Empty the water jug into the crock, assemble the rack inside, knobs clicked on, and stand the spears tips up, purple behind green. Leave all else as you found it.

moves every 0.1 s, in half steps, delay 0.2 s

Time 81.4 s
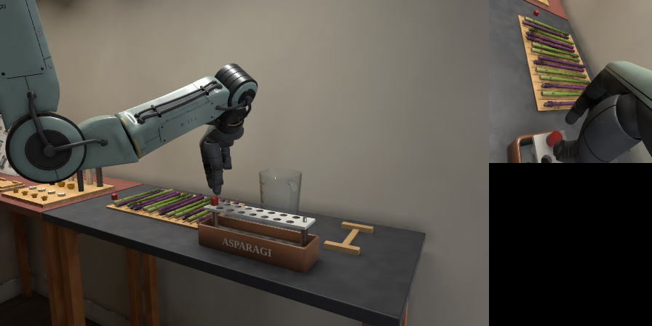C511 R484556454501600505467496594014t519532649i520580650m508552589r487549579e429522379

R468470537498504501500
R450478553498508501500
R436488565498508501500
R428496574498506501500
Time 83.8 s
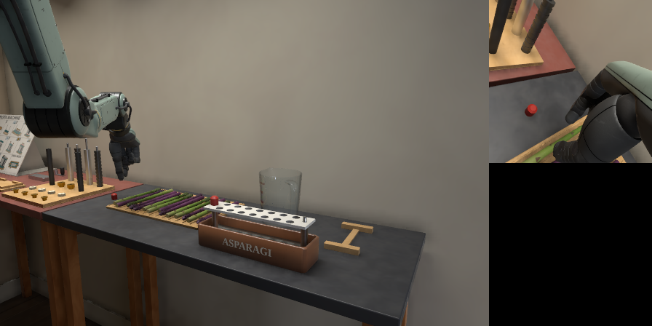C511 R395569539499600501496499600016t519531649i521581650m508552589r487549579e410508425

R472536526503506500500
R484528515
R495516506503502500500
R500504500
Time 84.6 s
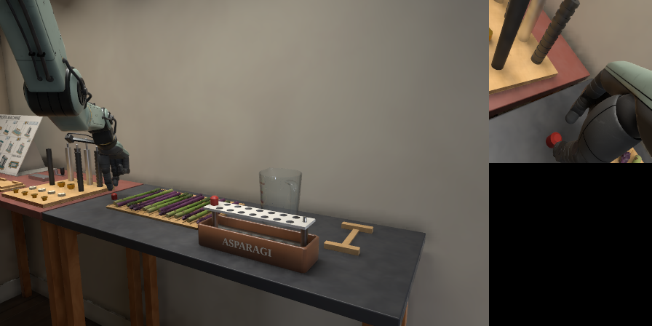C511 R386578547499600502502498600016t519531649i521581650m508552589r487549579e405501433

R502526503
R501522502502500499500
R502520499
R499516498
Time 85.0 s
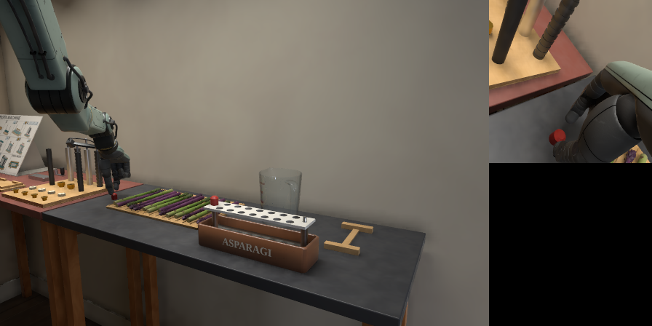C511 R386583548499600502502498600016t519531649i521581650m508552589r487549579e405499436

R500512500
R500512500
hold
R500502500
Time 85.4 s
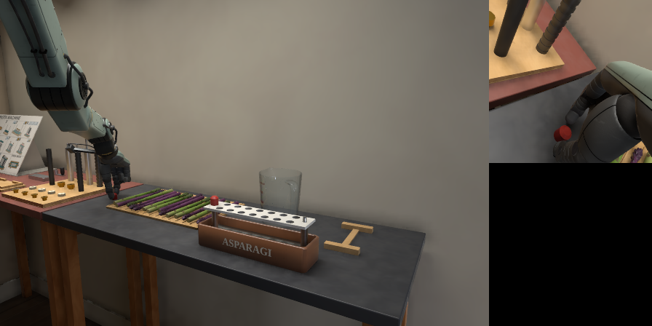C511 R386586547500600503501497600016t519531649i521581650m508552589r487549579e405498437

hold
Rt500505500i500498500
Rt500506500i500496500
Rt500506500
Rt500505500i500496500
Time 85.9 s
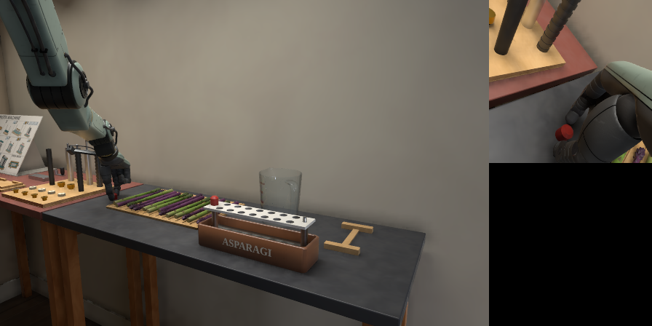C511 R386587547500600503502497600013t519534649i521580650m508552589r487549579e405498437

Rt500505500i500496500
Rt500505500i500496500
Rt500505498i500496499
Rt502516494i503485495m500500497r500500498
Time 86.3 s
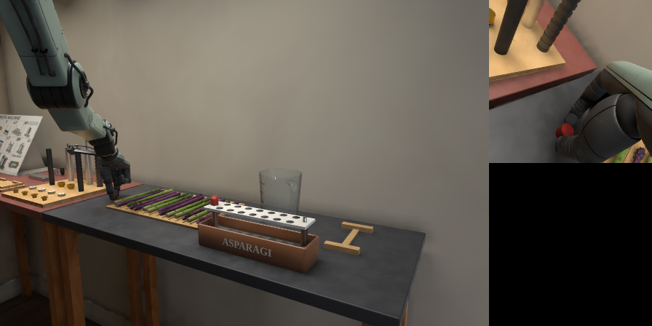C511 R386587547500600503502497600005t519539649i521576650m508552589r487549579e405498437

Rt503527489i505474489m500500496r500500496
Rt503530488i505471488
R500496500m500500496r500500497
R500492500t504529488m500500496r500500497
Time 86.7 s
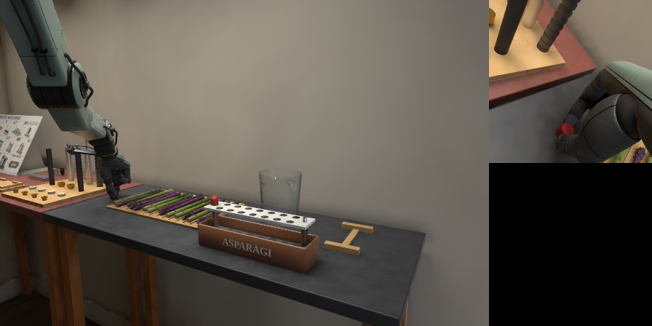C511 R386587547500600503502497600002t519542648i522574650m508552586r487549576e405498437

R500486500m500500496r500500497
R500478500m500500496r500501497
R500474500m500500496r500501497
R500474500
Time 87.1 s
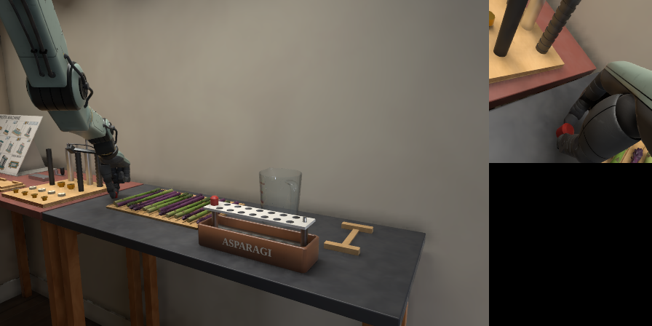C511 R386585547500600503501497600002t519542648i521574649m508552581r487549573e405499436

R502482499t505529488m500501497r500501497
hold
R500498500
Rm500501499r500501499
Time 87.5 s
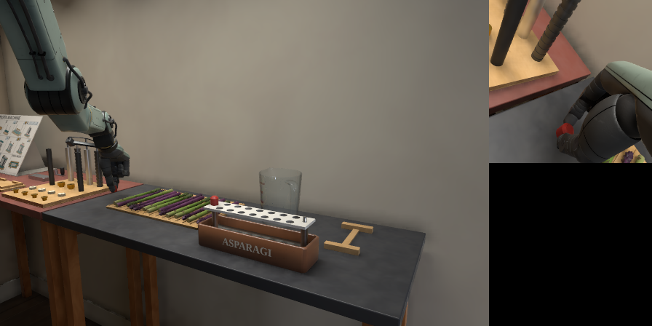C511 R386580547500600503502497600002t519542648i521574650m508553577r487550569e405501434

hold
hold
R506488495500506500500
R516474491500514500500
R530464477498520501500
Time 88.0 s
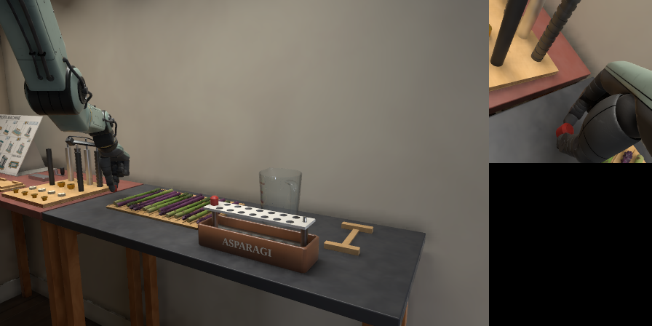C511 R386580547500600503502497600003t519542648i521574650m508554576r487551568e405501433

R546460465497526500500
R562462453497532500500
R575466444497534500500
R583474438497534500500
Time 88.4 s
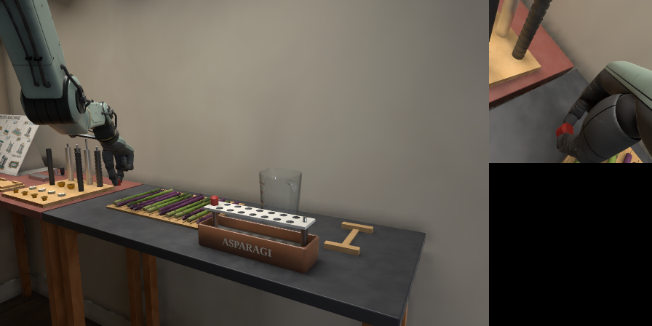C511 R394571542500600502519498598003t519542648i521574650m508554576r487551568e408508424

R585478437499534498500
R585482437499532498500
R584484435496530498500
R585484434496532498500
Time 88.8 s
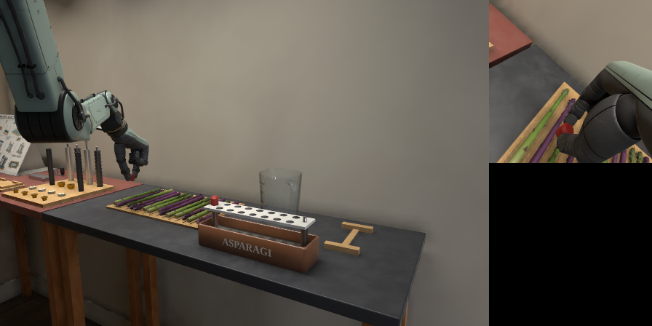C511 R412565528500600502544498590003t519542648i521574650m508554576r487551568e413515411

R585486434497532500500
R585488434497530500500
R585488434496530498500
R584486432498530497500
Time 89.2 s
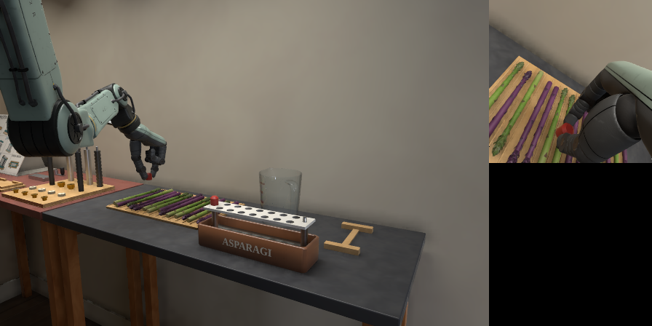C511 R430562514500600501563499577003t519542648i521574650m508554576r487551568e417519400

R584488432498530497500
R584488432497530500500t506529488
R584488432497530500500
R583488431498528497500
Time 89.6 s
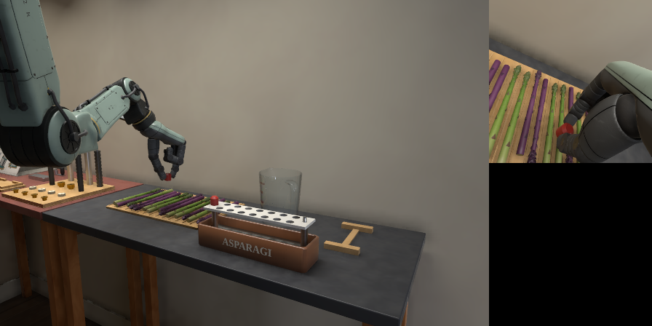C511 R449559499501600501579499561003t519542648i521574650m508554576r487551568e419521392

R583488431498530497500
R583488431499530498500
R583488431499530498500
R583490431497530500500
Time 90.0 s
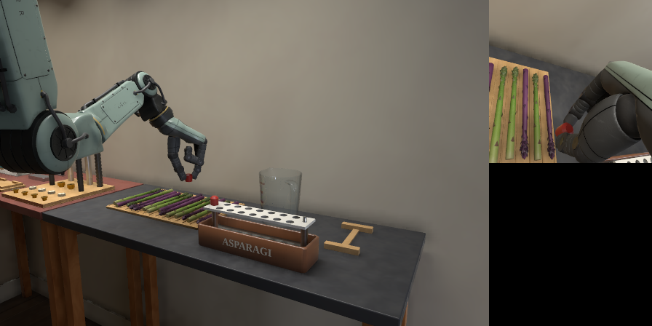C511 R467556484501600500591499542003t521542648i521574650m508554576r487551568e421522386

R583488431498530497500
R582488429498530497500
R582490429499530498500
R582490429499530498500
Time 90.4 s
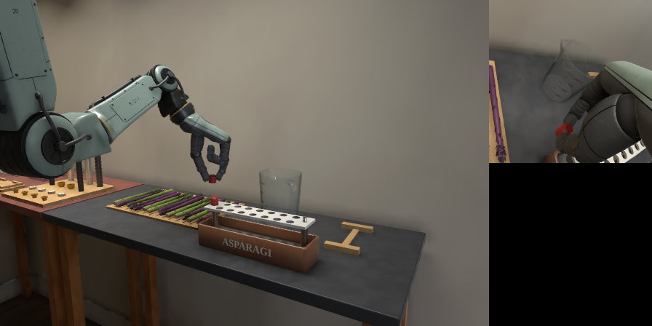C511 R485553468501600500598499521003t521542648i521574650m508554576r487551568e422522383

R581490427498532497500
R581492427498532497500
R582492429499532498500
R582494429499534498500
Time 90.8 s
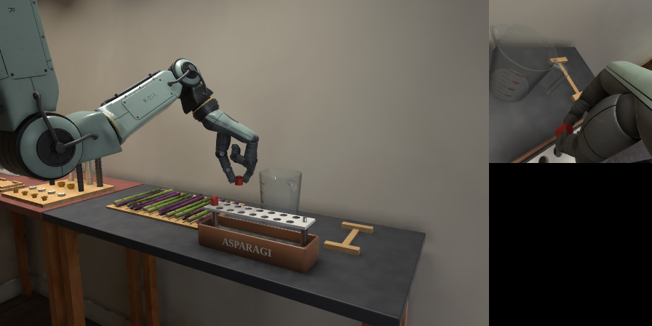C511 R502551453501600499600499498003t521542648i521574650m508554576r487551568e425522383

R581500427498534497500
R578506427498534497500
R574512432499536498500
R559518446499532498500
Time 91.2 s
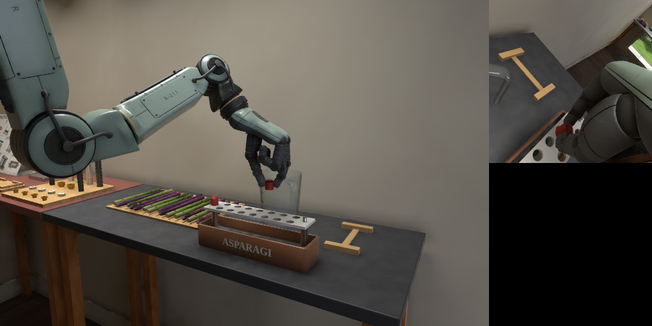C511 R520550437502600499596498473003t521542648i521574650m508554576r487551568e431521385

R544522459500526497500
R528524474500520497500
R515518486499514498500
R505510494
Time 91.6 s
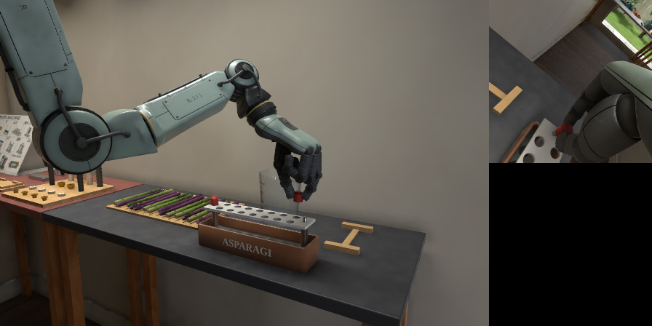C511 R531554426502600499588498452003t521542648i521574650m508554576r487551568e436520386

R502504499499502498500t504528488
hold
R500500500
hold
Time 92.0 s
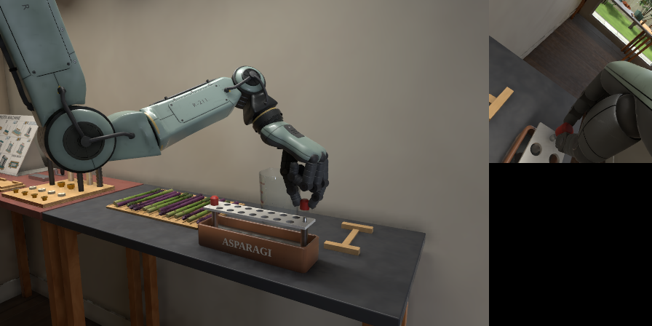C511 R533556425502600499586497448003t521542648i521574650m508554576r487551568e437520386

R500506500
R500512500
R500514500
R500514500
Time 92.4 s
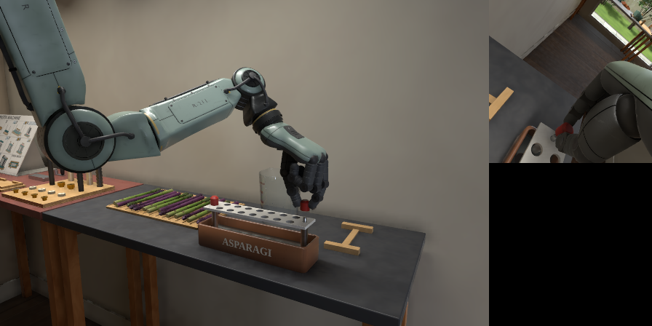C511 R533558425503600498586497448003t521542648i521574650m508554576r487551568e436520386

R500514500
R500514500500500497500
R500514500
R500514500500500500500
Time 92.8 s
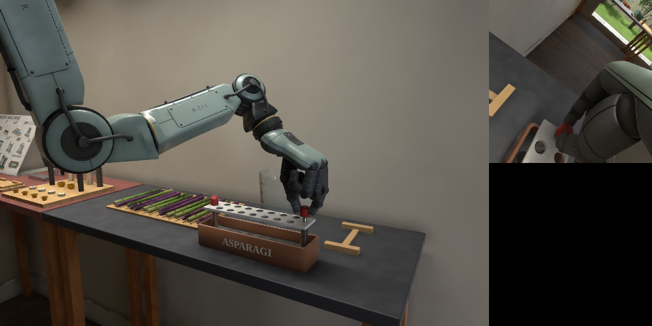C511 R533561425503600498586496448003t521542648i521574650m508554576r487551568e436520386

R500514500
R500514500t503528489i505471488
R500514500
R500520500
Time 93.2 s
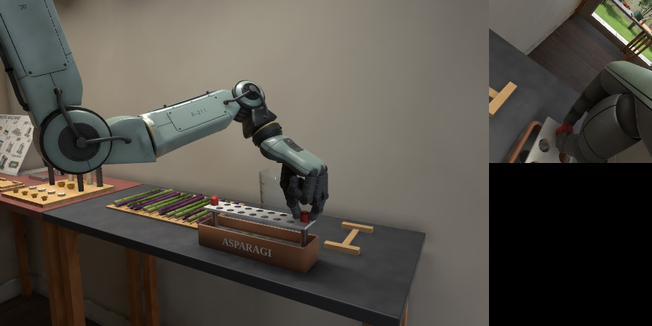C511 R533563425503600499586496448003t520542648i521574649m508554576r487551568e435520386

R500524500
R499528498
Rt503529488i505472488
hold
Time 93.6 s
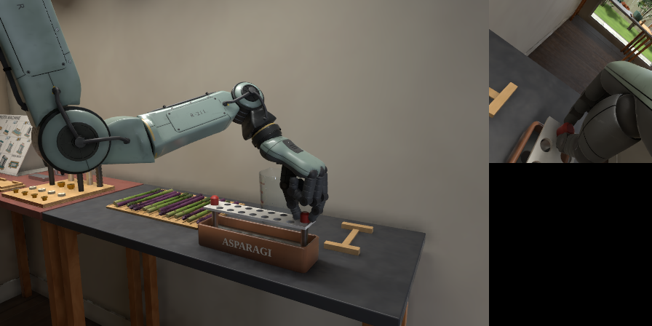C511 R533564425504600499585496448003t520542648i521574649m508554576r487551568e435520385

hold
R499518498
R499512498
R499506498
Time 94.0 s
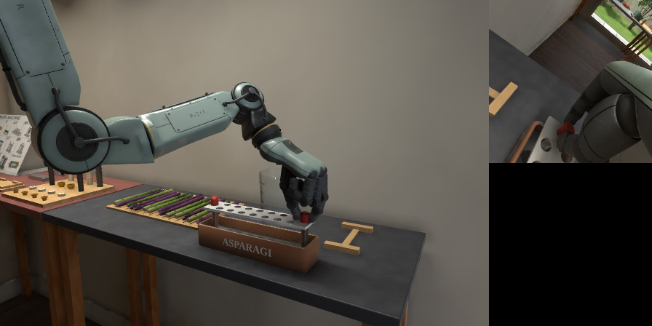C511 R533564425504600499585496448003t520542648i521574649m508554576r487551568e435520385

R499500498
R499496498
R500492500
R500492500
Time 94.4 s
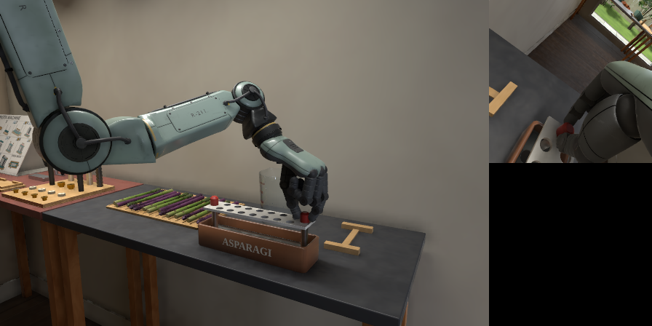C511 R533563425503600498586496448003t520542648i521574649m508554576r487551568e435520385

hold
hold
R500498500
hold
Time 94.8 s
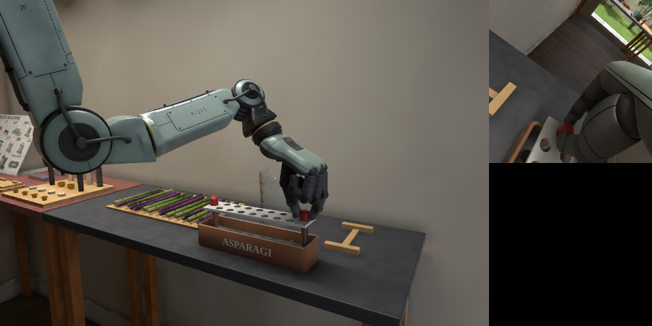C511 R533562425503600498586496448003t520542648i521574649m508554576r487551568e435520386

R500502500
R500506500
hold
R500502500t502522492i503478492
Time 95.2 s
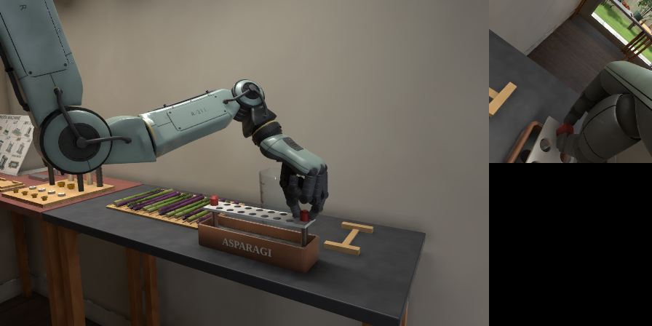C511 R533563425503600498586496448003t520542648i521574649m508554576r487551568e435520386

R500500500t501508498i501492498
Rt500499500i501500500
Ri500501500
hold
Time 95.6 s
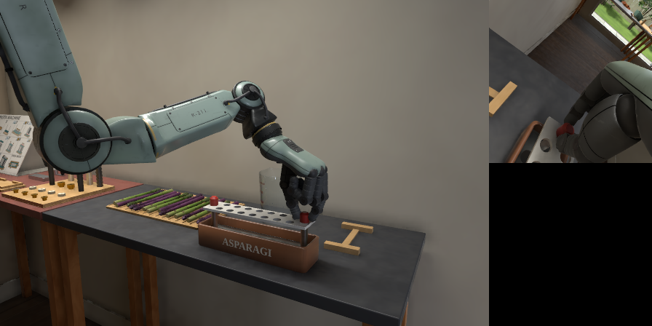C511 R533563425503600498586496448005t520540648i521575650m508554576r487551568e435520386

Rt500500499i500500499
Rt500498500i500502500
Rt501496500i500504500
Rt500497500
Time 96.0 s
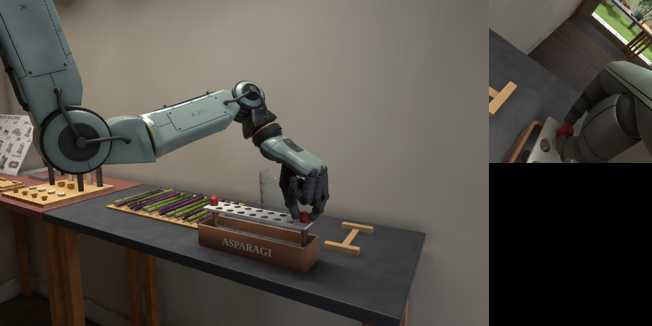C511 R533563425503600498586496448008t519539648i521577649m508554576r487551568e435520386

Rt500496500m500499505r500498504
R500498500t500497500m500498509r500497507
R500492500i500499500m500498509r500497508
R500486500i499499500m500500507r500499507
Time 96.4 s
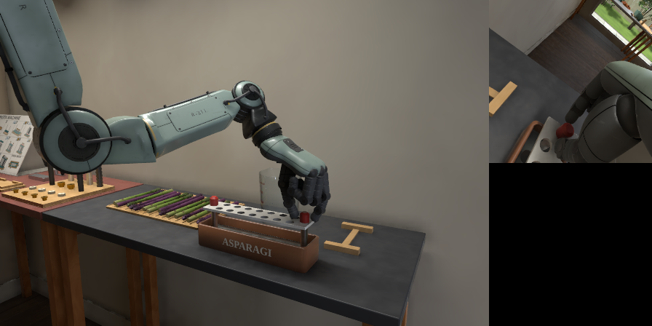C511 R533563425503600498586496448013t520534648i521580650m508553581r487549572e435520386

R500478500t500499501m500499504r500500505
R500474500m500500503
R500474500m500500502
R500480500
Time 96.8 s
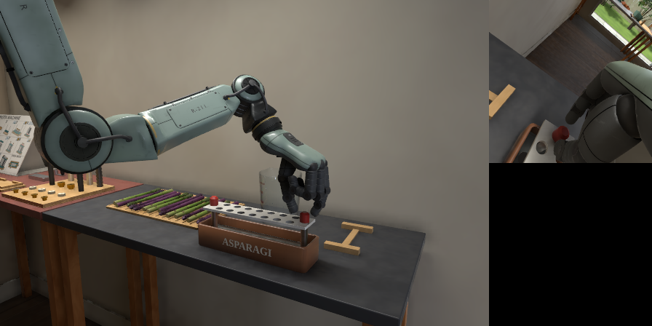C511 R533559425503600499586496448014t520533649i520580650m508552588r487548579e436520386

R500488500
hold
hold
hold
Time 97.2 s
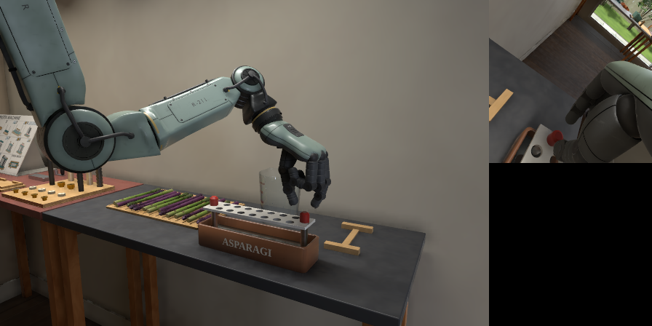C511 R533556425503600499586496448014t520533649i520580650m508552589r487548579e436520386

R493486510t500504500i500498501
R485474524500502500500t500506500i500497501
R472472543i501495500
R460478563498504501500t500501499i501497499
R449488578t500504499i501493499m500500499r500500499
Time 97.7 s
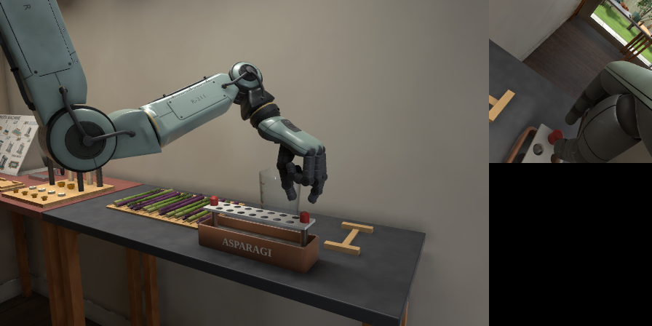C511 R530552428503600499585496448008t520537649i520578651m508552589r487548579e437519389

R440498587498502501500t500501500i500499500m500500501r500500501
R439504588500502500500t500499500r500500501
R437508590501504502500t500504499i500497499m500500499r500500499
R437514590t500499500i499500500m500501500r500501500
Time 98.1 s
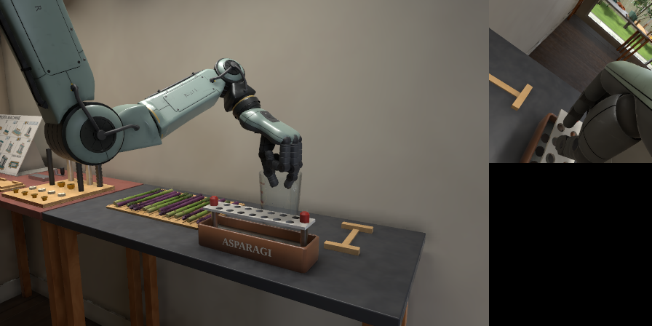C511 R519550446504600497584496446003t520540648i521573650m508552589r487548579e436518397

R437516590t500503499i500497499m500500499r500500499
R437520587501502502500t500504499i500496499m500500496r500500496
R436522585r500500496
R437522587501502502500m500500496r500500496
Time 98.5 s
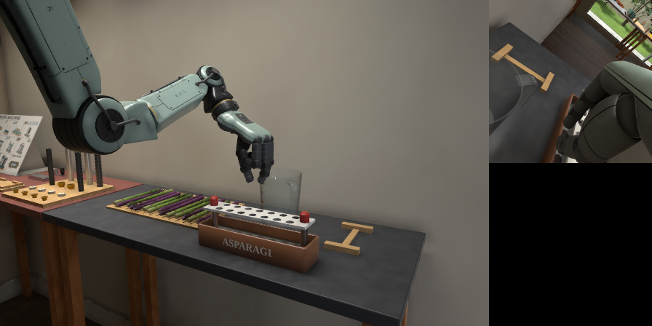C511 R505553465503600497583496444001t520541648i521571649m508552589r487549579e435515407

R436526585i500499500m500500496r500500497
R438532581501502502500t500501500m500500496r500500497
R442536576t500496501i500504501m499500506r500500506
R449538566503502500500t499495502i499505502m500500504
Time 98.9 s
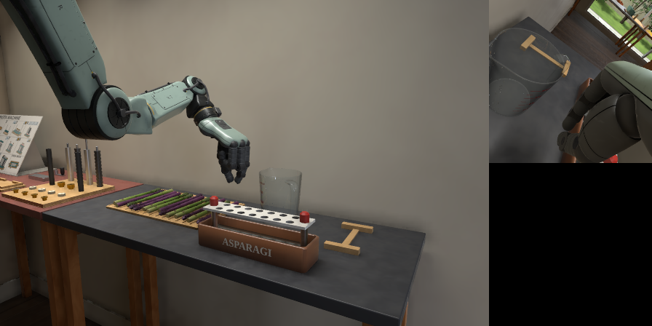C511 R490559484503600497582496443000t520545647i522567649m508552583r487549573e433509420

R460540553m500500503
R474534535t500498501m500500503
R484526519m500500503
R493514508
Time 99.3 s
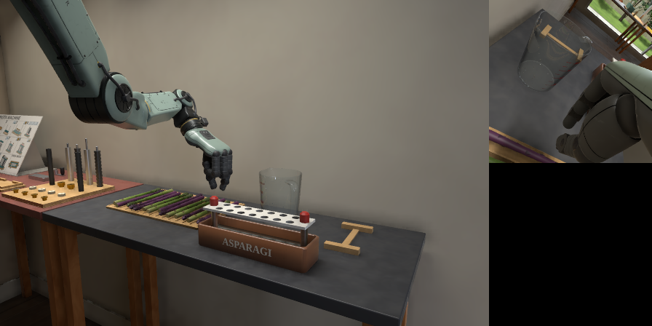C511 R480568497504600497581495441003t519540649i521572651m508552586r487549580e431503431

R498504501
hold
hold
hold
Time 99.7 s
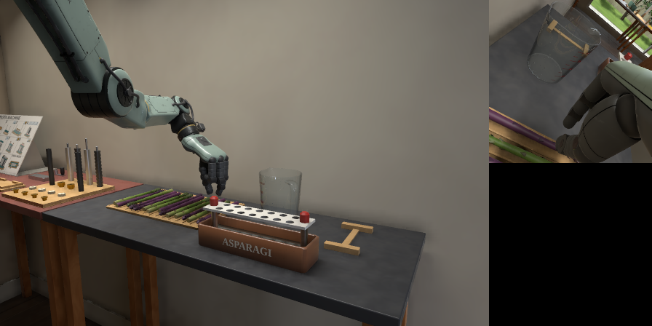C511 R479570499503600498581496441003t519540649i521572651m508552589r487549580e430502431

R503500500
R504500499500502500500 B500500501
B500500502
R502500499 B500500503
R502500499 B500500504
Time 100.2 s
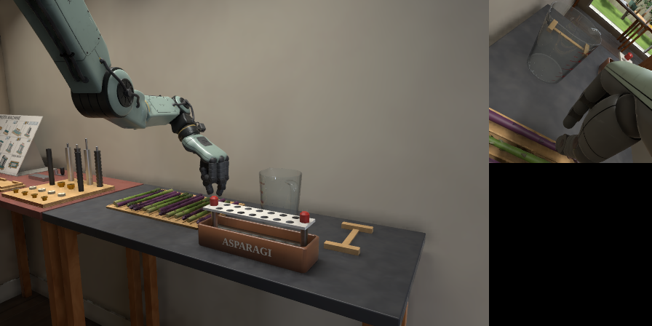C511 R479570499503600498581496441003t519540649i521572651m508552589r487549580e431502432

R503500498 B500500505
R506500495 B500500505
R511500494500502500500 B500500506
R511500494 B500500507
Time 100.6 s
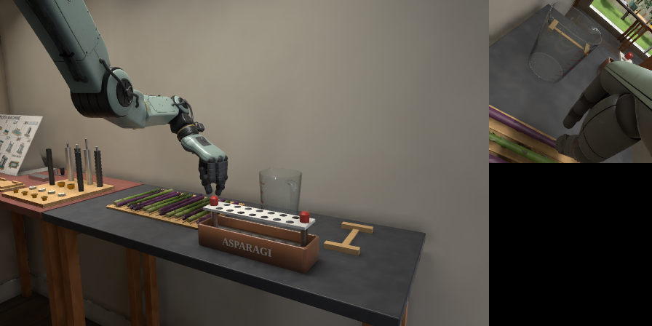C511 R478571499503600498581496442003t519540649i521572651m508552589r487549580e430502432

R511498494500502500500 B500500507
R512500493500504500500 B500500508
R515500494 B500500509
R517500492500502500500 B500500509
